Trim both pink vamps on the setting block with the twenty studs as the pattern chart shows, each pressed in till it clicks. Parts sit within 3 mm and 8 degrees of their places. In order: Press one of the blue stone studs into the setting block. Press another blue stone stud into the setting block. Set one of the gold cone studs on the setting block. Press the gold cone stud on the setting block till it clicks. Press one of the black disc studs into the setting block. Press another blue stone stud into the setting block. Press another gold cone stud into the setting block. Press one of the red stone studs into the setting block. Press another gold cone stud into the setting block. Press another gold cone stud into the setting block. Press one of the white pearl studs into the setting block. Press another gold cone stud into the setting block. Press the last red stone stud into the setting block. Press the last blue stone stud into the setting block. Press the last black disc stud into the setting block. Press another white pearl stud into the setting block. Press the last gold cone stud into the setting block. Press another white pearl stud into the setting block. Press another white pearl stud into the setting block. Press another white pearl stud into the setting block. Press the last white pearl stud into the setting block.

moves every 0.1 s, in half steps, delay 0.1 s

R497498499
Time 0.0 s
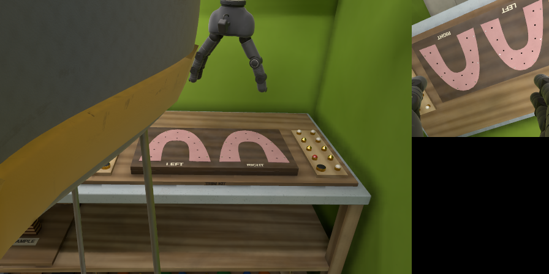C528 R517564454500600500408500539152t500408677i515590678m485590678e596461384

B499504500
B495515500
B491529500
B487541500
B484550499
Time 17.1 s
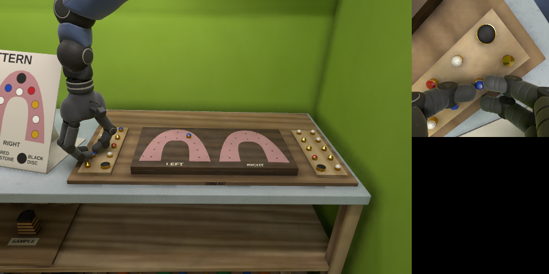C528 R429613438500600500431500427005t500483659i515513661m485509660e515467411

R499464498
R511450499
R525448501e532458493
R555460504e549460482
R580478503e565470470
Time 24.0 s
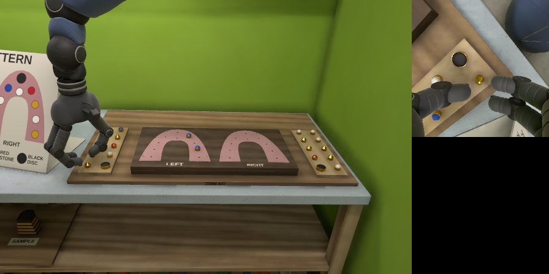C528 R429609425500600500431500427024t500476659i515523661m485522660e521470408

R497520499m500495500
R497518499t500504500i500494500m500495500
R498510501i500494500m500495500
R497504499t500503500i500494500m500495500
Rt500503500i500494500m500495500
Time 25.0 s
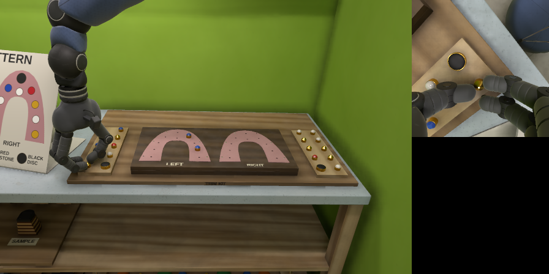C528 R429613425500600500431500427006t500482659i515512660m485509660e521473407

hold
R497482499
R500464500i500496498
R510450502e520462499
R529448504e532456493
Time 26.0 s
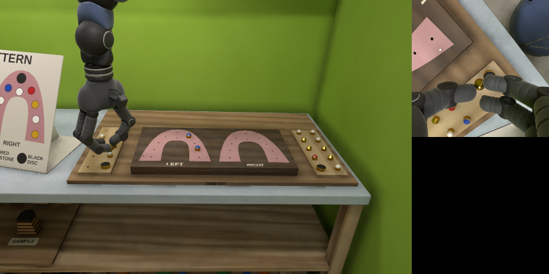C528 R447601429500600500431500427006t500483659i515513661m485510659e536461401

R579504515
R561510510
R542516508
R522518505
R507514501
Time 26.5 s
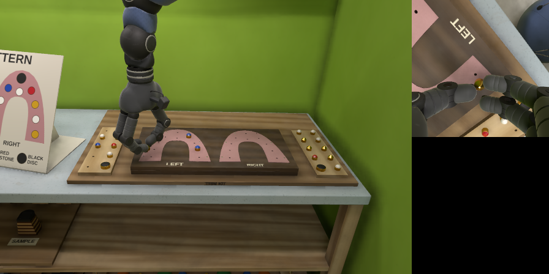C528 R466603432500600500431500427006t500483659i515513661m485510659e548459392

hold
R499500498
hold
hold
R496500497
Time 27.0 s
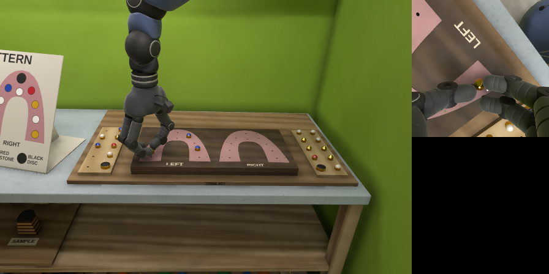C528 R468606433500600500431500427006t500483659i515513661m485510659e548460391

R498502496
R498506496
R497506499
R497504499
R497502499
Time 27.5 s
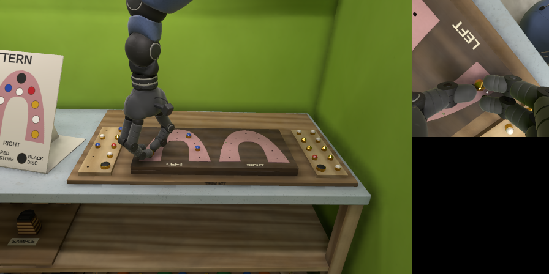C528 R468607432500600500431500427005t500483659i515513661m485510659e548461391

hold
hold
R497496499
R497492499
R497492499
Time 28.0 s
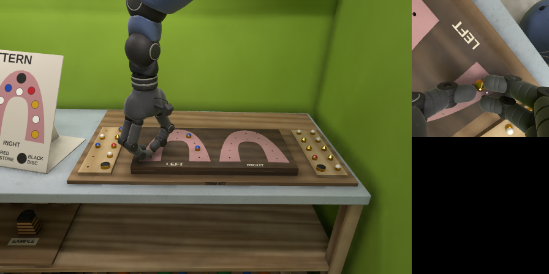C528 R468607432500600500431500427005t500483659i515513661m485510659e548461391

R497494499
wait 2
R496498497
hold
R495500498
R496502497
R497504499
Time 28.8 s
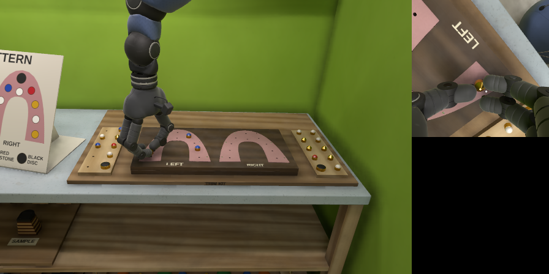C528 R468607432500600500431500427005t500483659i515513661m485510659e548461391

R497504499
hold
hold
R497496499
R497492499e504494498
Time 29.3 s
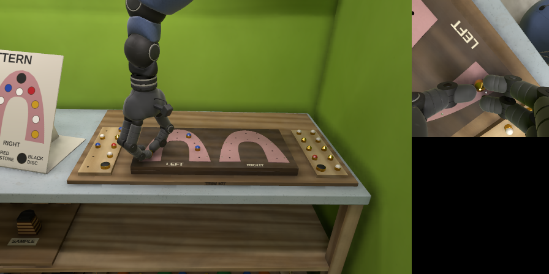C528 R468608432500600500431500427006t500483659i515513661m485510659e548462391

R497492499e504494498
Re502498499
hold
hold
R499498498
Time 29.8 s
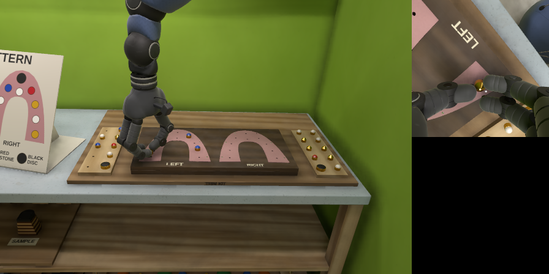C528 R468607432500600500431500427005t500483659i515513661m485510659e548461392

R499500498
R499504498
R497506499
R497504499
hold
hold
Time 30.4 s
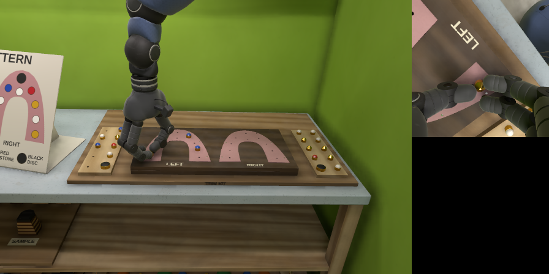C528 R468608432500600500431500427005t500483659i515513661m485510659e548462391

hold
R497500499
hold
hold
hold
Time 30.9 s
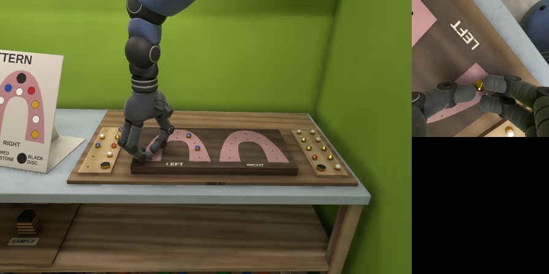C528 R468609432500600500431500427006t500483659i515512661m485510659e548462391

Rt500501500i500498499
Rt500500499i500499500
Rt500498500i500502500m500502500
Rt500497500i500503500m500503500
Rt500496500i500505500m500505500
Rt500493500i500510500m500511501
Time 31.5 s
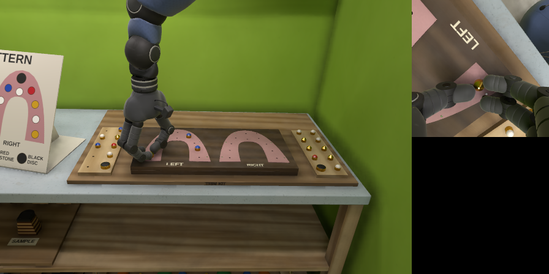C528 R468609432500600500431500427008t500481659i515513661m485511659e548462391

Rt500496500
hold
Ri500502500
hold
hold
hold
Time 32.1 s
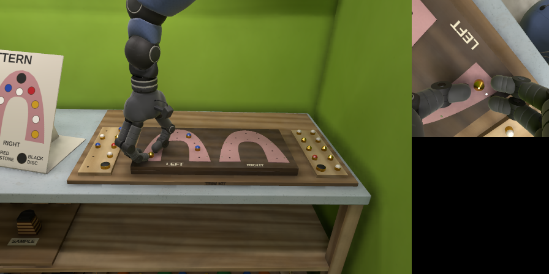C528 R468609432500600500431500427024t500476659i515523661m485522660e548462391

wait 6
R497496499
R497490499
R499486498
R499488498
R496488497
R496488497
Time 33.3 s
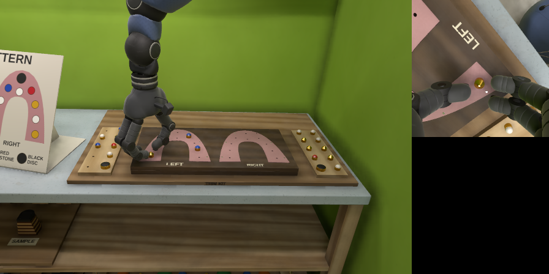C528 R468607432500600500431500427024t500476659i515523661m485522660e548461391

R497490499
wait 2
R499498498
hold
R497502499t500506500i500494500m500495500
R496510502
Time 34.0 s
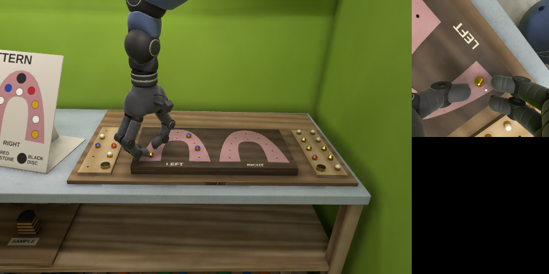C528 R468605432500600500431500427024t500476659i515523661m485522660e549460391

R496514502m500495500
R498512501t500504499i500494499m500495499
R497506499i500494500m500495500
Rt500503500i500494500m500495500
Rt500498500i500495500m500495500
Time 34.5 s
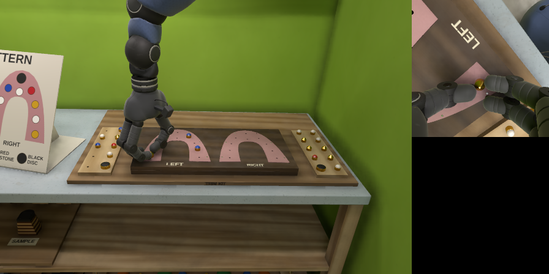C528 R468609433500600500431500427008t500483659i515513660m485514660e548462391

Ri500499499m500495500
Rm500495500
Rt500502499i500498499m500500499
Rt500503499i500497499m500501499
Rt500504499m500501499
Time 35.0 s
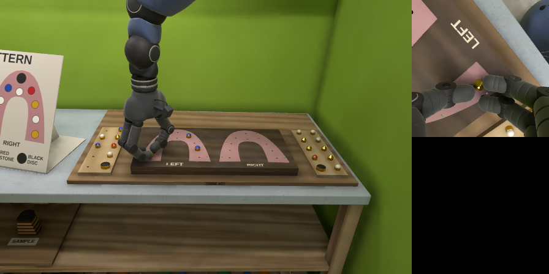C528 R468609432500600500431500427006t500481659i515512660m485509660e548462391

Rt500503499
hold
hold
Rt500505498i500494497m500497499
R497500499t500510495i500490495m500494497
R497502499t500514492i500486492m500490495e498502501
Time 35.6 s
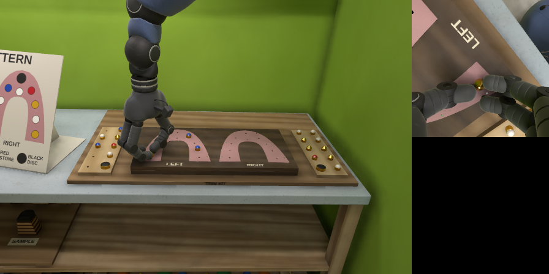C528 R468609433500600500431500427005t500483659i515512661m485509659e548462391

R497506499t500515491m500492495e500502500
R497510499t500515491i500484491m500494497e500504500
R497512499i500483491
R496512497
R496512497t500514492m500499500
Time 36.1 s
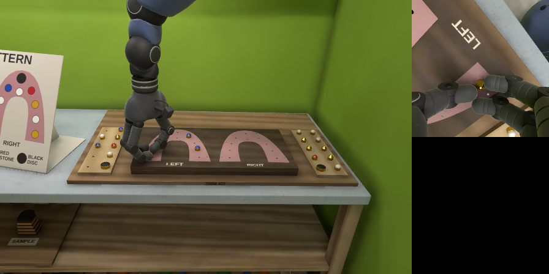C528 R468609433500600500431500427000t500484658i515514661m485500654e547462392

hold
hold
R496508497t500508496i500491497
R496504497t500500501i500499500m500500499
R496500497t500498500i500501500m500502500
R496494497t500497500i500503500m500503500
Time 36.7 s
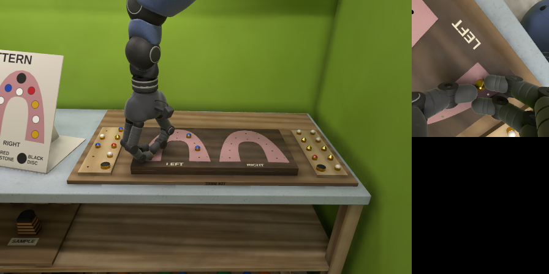C528 R468609433500600500431500427000t500484658i515514661m485499654e547462392

R495478498t500496500i500505500m500505501
R492466497t500492500i500508500m500514502
R471468492t500489500i500511500m500521504
R449478487t500492501m500520505
R427486482m500514504
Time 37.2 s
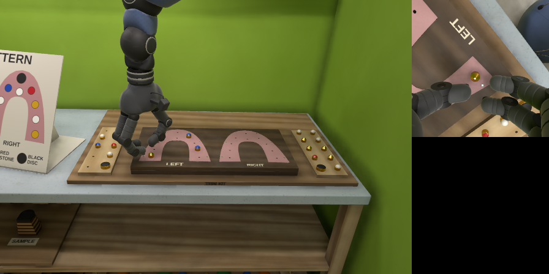C528 R466604432500600500431500427018t500476658i515521661m485512656e547459392

R411494477t500499500e451516535
R411502477e447516537
R421510481i500500499m500502500
R441518484
R462524490m500501500
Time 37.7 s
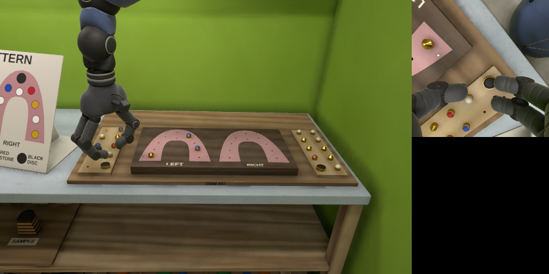C528 R445604427500600500431500427032t500472658i515527661m485525660e535463401

R479522495
R492516497
hold
R497500499
hold
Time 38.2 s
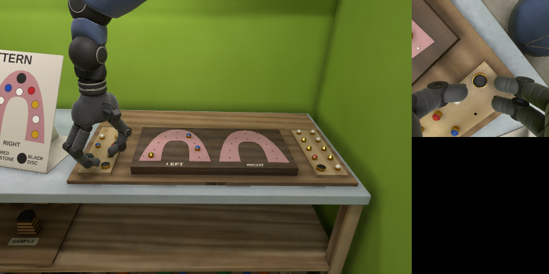C528 R440609426500600500431500427032t500472658i515527660m485526660e530468403

hold
R497510499t500504500i500496500m500496500
R497520499t500505500i500495500m500495500
R497520499
R497512499t500503500i500495500m500495500
Rt500502500i500495500m500495500
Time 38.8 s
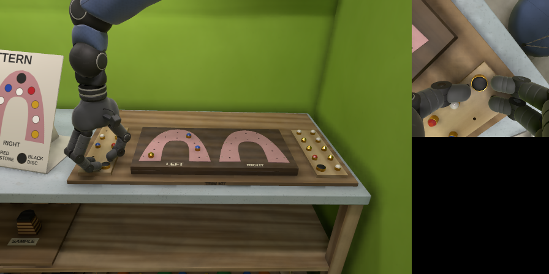C528 R440613426500600500431500427023t500476658i515522660m485522660e530470403

R499500498t500503500i500495500m500495500
Rt500503500i500495500m500495500
Rt500504500i500495500m500495500
Rt500499500i500500501m500495500
Rm500495500
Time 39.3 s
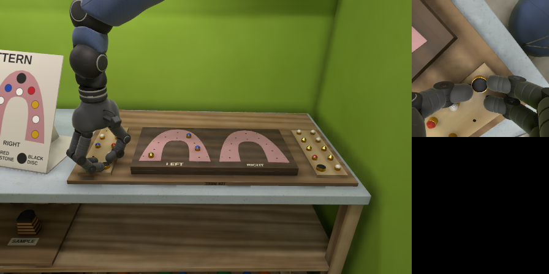C528 R440613426500600500431500427015t500479659i515517660m485515660e530471403

Ri500500499m500495500
Rm500495500
Rt500501500i500499499m500498500
Rt500504499i500497499m500500499
Rt500505500i500497500m500498500
Rt500502500i500499500m500499500
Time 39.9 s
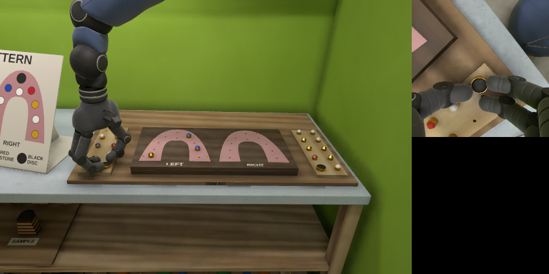C528 R440613426500600500431500427012t500479659i515517660m485509660e530471403

Rt500503499i500498499
hold
R497496499
R497482499
R498464501e510472502
R506452508
R518450518500498500500
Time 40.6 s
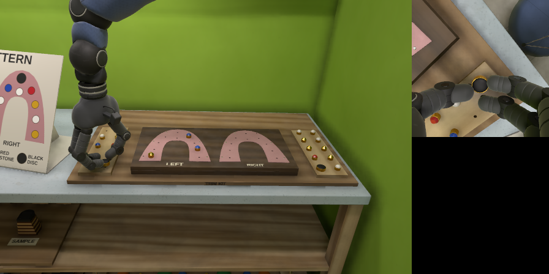C528 R440611426500600500431500427011t500480659i515518660m485508660e530468403

R538460541500496500500
R558476559
R569488568500496500500e527472487
R570494570500496500500
R567496569500496500500
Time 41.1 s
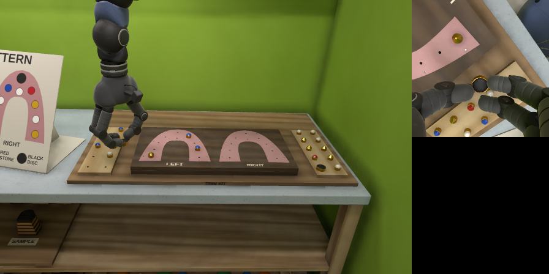C528 R452601438500600500433500426011t500480659i515518660m485508660e537459400

R569496568
R569498568502498499500
R569498568502496499500e505490497
R562500563e497490504
R554502556502496499500
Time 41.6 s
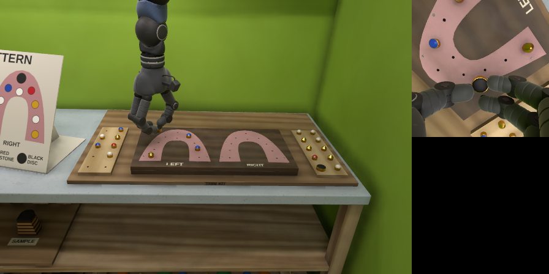C528 R471602457500600500436500424011t500480659i515518660m485508660e541455398

R541510542
R530514530502498499500
R517516516
R504512505
hold
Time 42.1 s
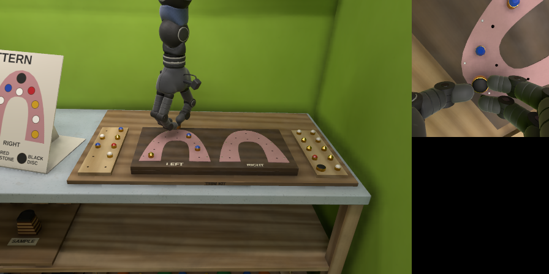C528 R482605468499600500437500422011t500480659i515518660m485508660e540456399

R497500499
hold
hold
R499498498
hold
R499500498
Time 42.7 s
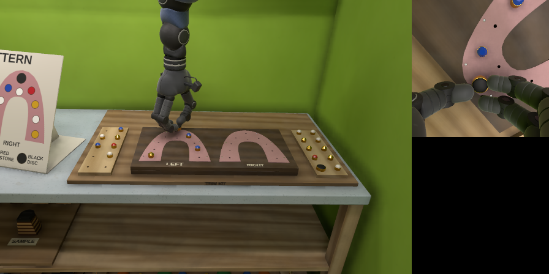C528 R482606468500600501437500422011t500480659i515518660m485508660e540457399

R499502498
R497504499
R497504499
R497502499
hold
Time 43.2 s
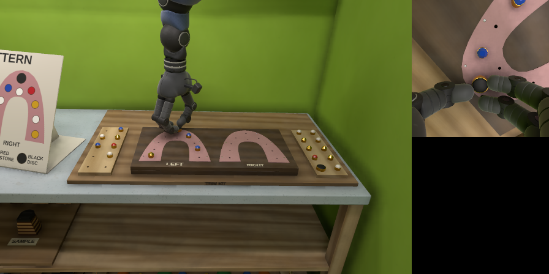C528 R483607468500600501437500422011t500480659i515518660m485508660e540458399

hold
R497500499t500503498i500496498m500499499
R497504499t500507496i500492496m500495497
R497506499t500512493i500488494m500491495
R497506499t500515492i500486493m500490495
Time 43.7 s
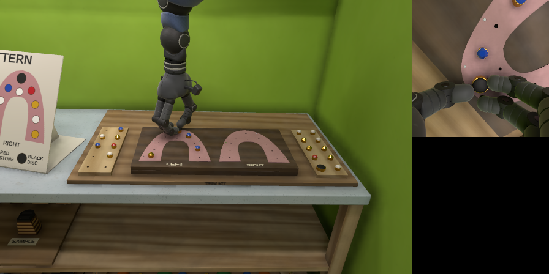C528 R483608468500600501437500422009t500480659i515518660m485506658e539459399

R499506498t500516491i500484492m500492496
R499508498
R498510496
Rt500515492i500482492m500499500
hold
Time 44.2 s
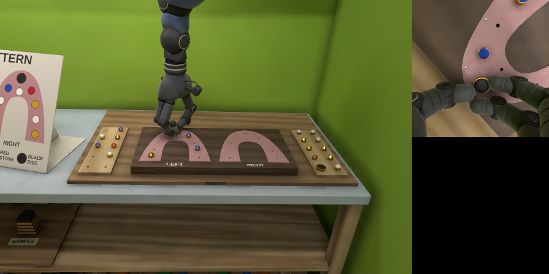C528 R483609468500600501437500422004t500482658i515520661m485497654e539459399

hold
R498512496
hold
R497514495t500515491i500483492
R497514495500498500500
hold
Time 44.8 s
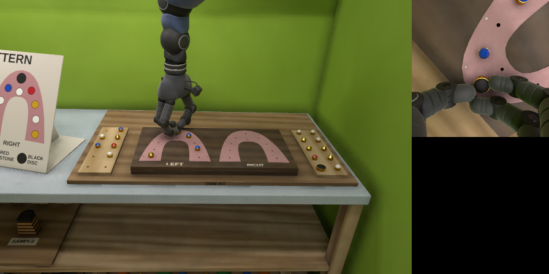C528 R483609468500600500437500422004t500482659i515520660m485497654e539460399

R497514495500500500500
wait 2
R497508495t500508496i500491497
R497504495t500500501i500499500m500499500
R497500495t500498500i500501500m500502500
R497494495t500497500i500503500m500503500
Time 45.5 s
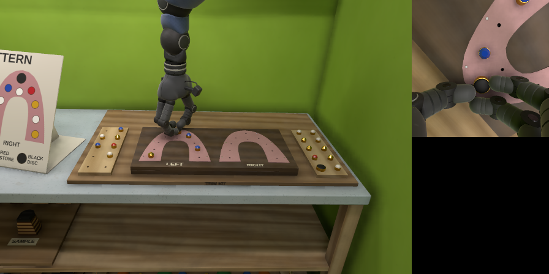C528 R483609468500600500438500422004t500482658i515520660m485497654e538460399

R496478495t500496499i500505500m500505500
R492464497t500493500i500508500m500514502
R470466503t500496500i500505500m500520504e485482514
R442476509i500501500m500519504
R414488515i500496500m500513503
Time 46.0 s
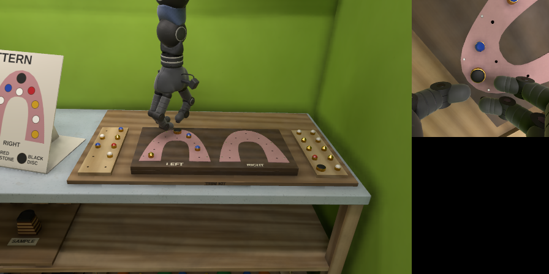C528 R479604468500600501438500422022t500475658i515527660m485513657e539456399

R397496517m500507502
R387498520
R389498519e422516541
R399500516e423514538
R411506515
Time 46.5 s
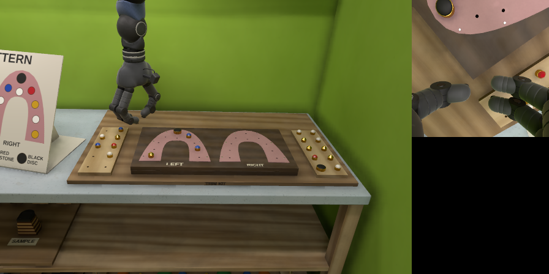C528 R452603473500600500438500422025t500475658i515523660m485522659e522459410

R434516510
R453524505
R475522503
R489516501
R497508499
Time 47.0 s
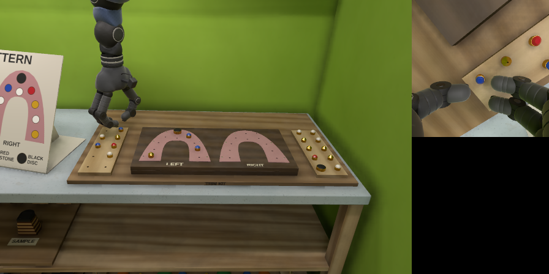C528 R439608476500600500438500422025t500475658i515523660m485522660e509464415

hold
hold
hold
R497508499t500506500i500495500m500496500
R497518499
R496518497i500495500m500496500
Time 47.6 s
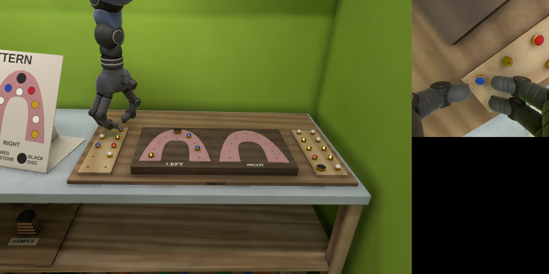C528 R439610476500600500438500422023t500476658i515522660m485522660e508466415

R497512499t500503500i500495500m500496500
Rt500502500i500495500m500496500
Rt500503500i500495500m500496500
Rt500503500i500495500m500496500
Rt500504500i500495500m500496500
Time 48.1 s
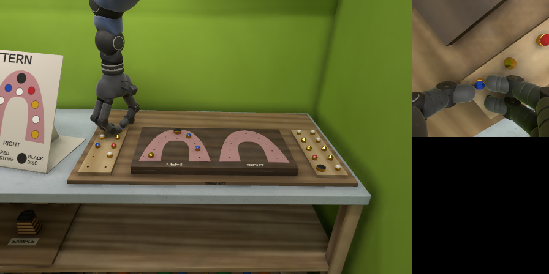C528 R439613476500600500438500422010t500483658i515514660m485516660e507468414

Rt500499500i500499500m500496500
Ri500500499m500496501
Ri500500499m500496500
Rm500495501
Rt500503499i500498499m500500499
